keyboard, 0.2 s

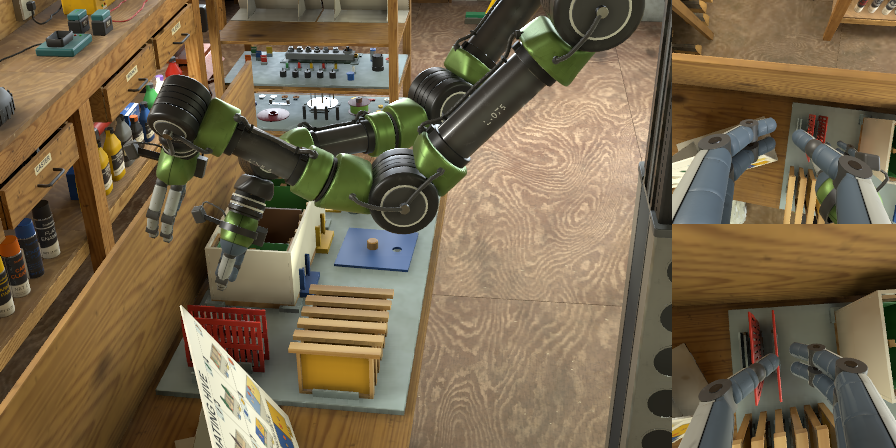R -233 908 1423, -32 93 17, 18 -12 98, 11, tips 0 -14 145, 12 14 146, -12 14 146. L -300 741 1317, -30 95 -6, 13 11 99, 17, tips 0 18 146, 12 -17 146, -12 -16 147. Base. Camera 1089, -2 49 87, 100 4 0

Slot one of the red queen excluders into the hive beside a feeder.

R> f1 s2 thumb 0 -3 2 index 0 2 2 middle 0 3 2 L> x1
